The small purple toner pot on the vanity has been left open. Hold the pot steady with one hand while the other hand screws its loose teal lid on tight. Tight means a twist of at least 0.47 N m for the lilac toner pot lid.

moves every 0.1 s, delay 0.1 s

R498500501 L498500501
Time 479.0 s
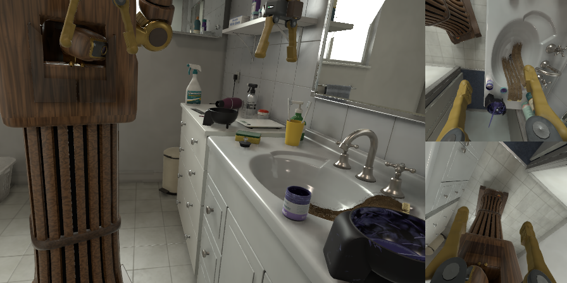C516 R448501382500600500418500443100e377432360 L540496431500600500582501557100e471409455

R499501502 L499501502
R499507502e507516496 L499507502e513518488
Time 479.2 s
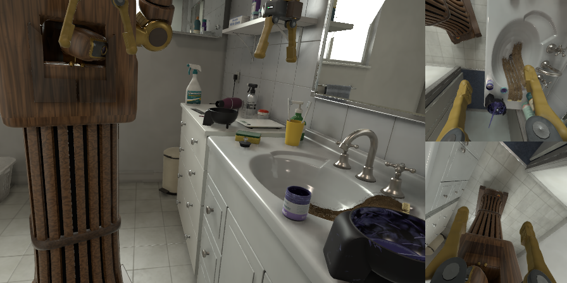C516 R448501382500600500418500443100e377432360 L540496431500600500582501557100e471409455

R499515502e507525496 L499515502e512526489
R499524502e507533496 L499524502e513534488
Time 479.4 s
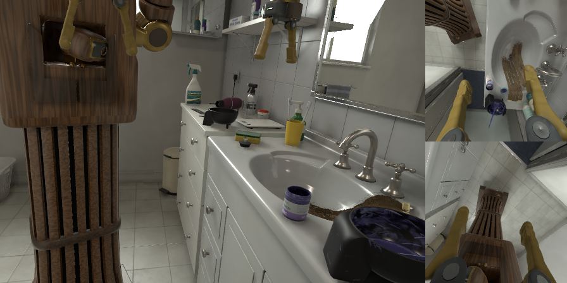C516 R448502382500600500418500443100e377432360 L540497431500600500582500557100e471410455

R499531501e508538495 L499531501e514538488
R499533501e508539495 L499532501e514539488
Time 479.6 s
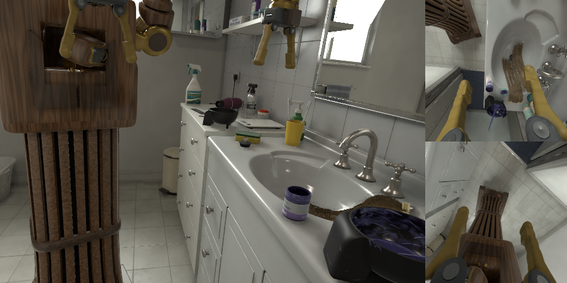C516 R448506383500600500418500443100e377436360 L540501432500600500582500557100e471413455

R499531501e507538496 L499531501e513539488
R499528502e507538496 L499528502e512539488
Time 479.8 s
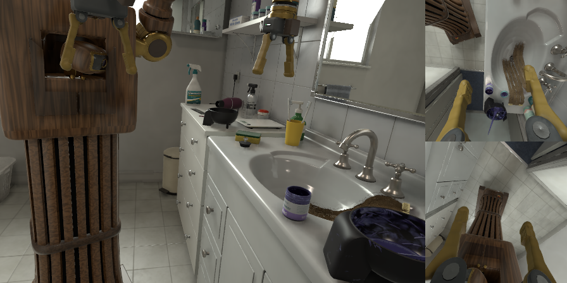C516 R448511382500600500418500443100e377440360 L540507431499600500582501557100e472418455

R499527502e506537497 L499527502e511538489
R499527502e507537497 L499527502e511538489
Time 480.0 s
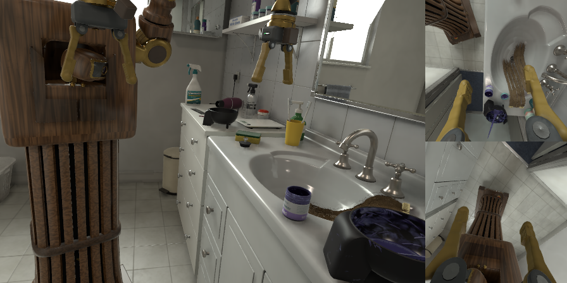C516 R448516382500600500418500443100e377445360 L540511431499600500582501557100e472422455

R499527502e506537497 L499527501e511538489
R499528502e507538496 L499528501e512538489
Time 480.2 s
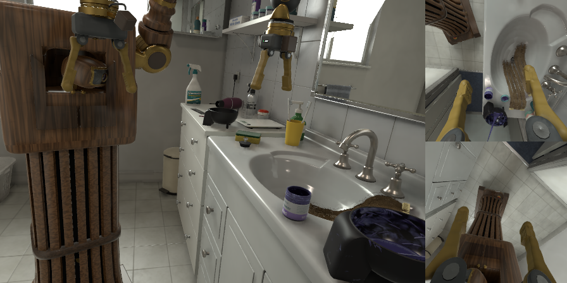C516 R448520382500600500418500443100e377449360 L540516432500600500582500557100e472427455

R499527502e506537496 L499527501e511538489
R499524501e506536497 L499524502e510537490
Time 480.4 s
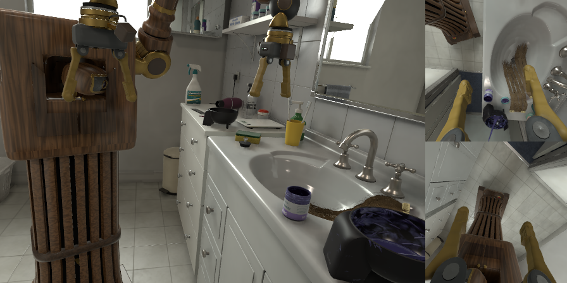C516 R448525383500600500418500443100e377454360 L540520431500600500582500557100e472431455

R499517501e505531498 L499517502e509533490
hold
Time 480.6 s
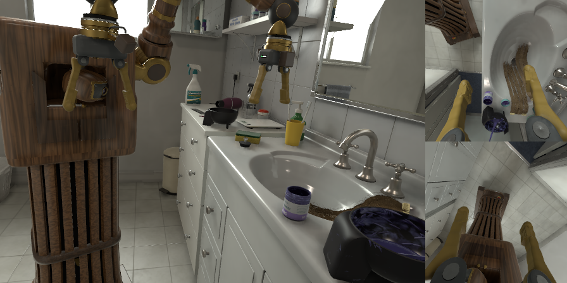C516 R448529382500600500418500443100e377458360 L540524431499600500582501557100e472436455

hold
hold
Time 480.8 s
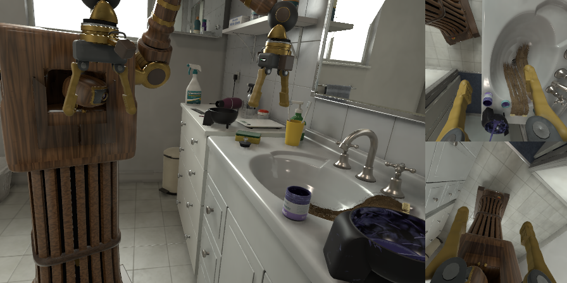C516 R448530382499600500418500443100e377461360 L540526432499600500582501557100e471439455

hold
L502502495499498499471
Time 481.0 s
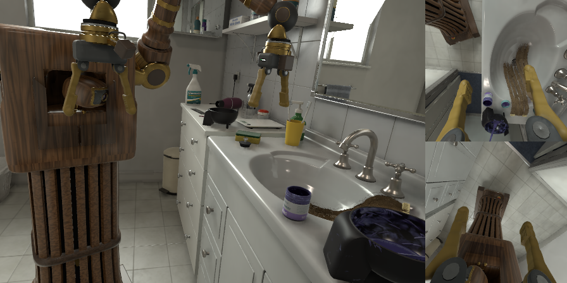C516 R448530382500600500418500443100e377462360 L540526432500600500582500557100e471439455

L506505488498496497500
L513510474496493495500
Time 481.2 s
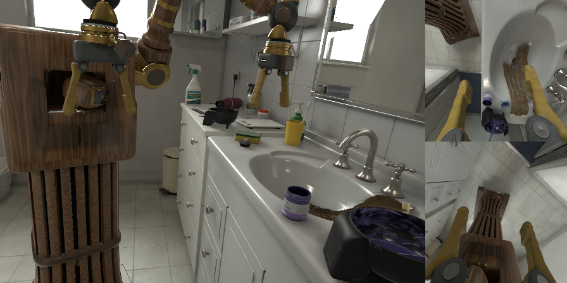C516 R448530382500600500418500443100e377462360 L541526431500600499582500557097e471440455

L519514463494490493500
L524517453493488491500
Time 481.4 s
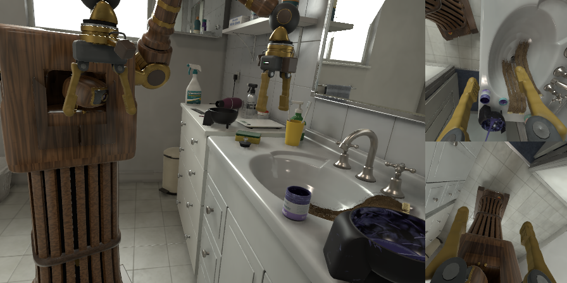C516 R448530382500600500418500443100e377462360 L543528427503600497580499560071e472441453

R500500502 L527519447492486490500
L529520444491485489500
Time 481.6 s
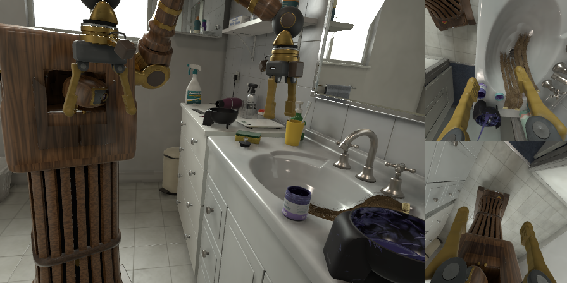C516 R448530382500600500418500443100e377462360 L547530419508600494575498566071e474443450

L529521443490485489500
L530521443490485489500e520545457
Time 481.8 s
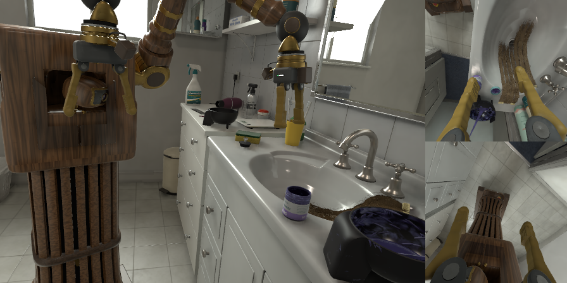C516 R448530383500600500418500443100e377462360 L551534410514599491570497572071e476447445

L529522444490485489500
L529524445491485488500
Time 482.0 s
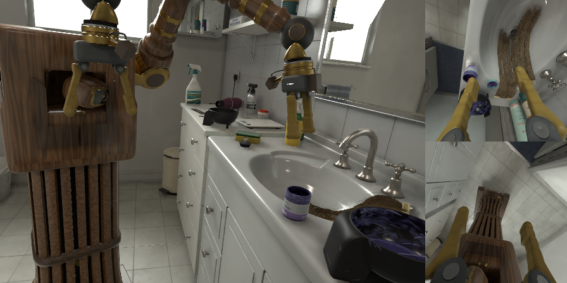C516 R449530383500600500418500443100e377462360 L556537401520597487563497577071e478451440

L529528447491485488500
L530532451491485489500
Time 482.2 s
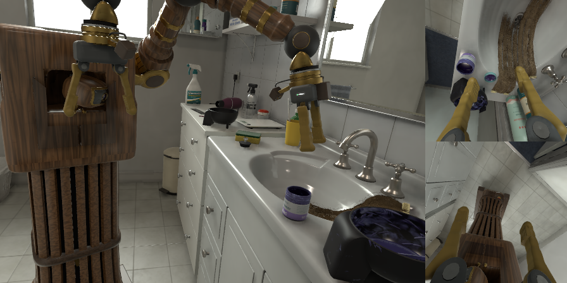C516 R448530383500600500418500443100e377462360 L561541392527595485556497582071e479457434

L529536455491486490500
L526538463493490492500
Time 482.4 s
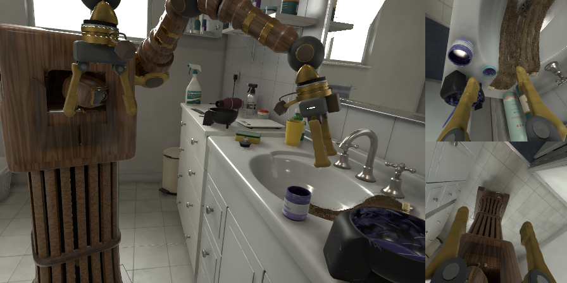C516 R448531383500600500418500443100e377462360 L566546384533593483549498587071e481464429

L522537470
L516530480
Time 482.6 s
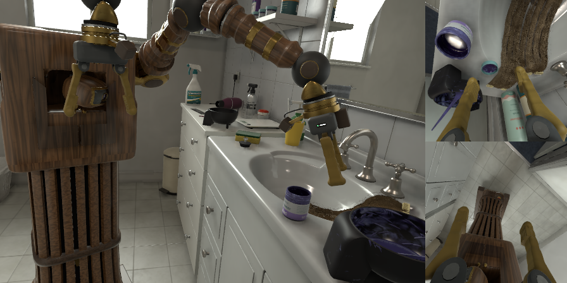C516 R449531383500600500418500443100e377462360 L570552377538591482544499590071e483472425

L511521488
L506512495
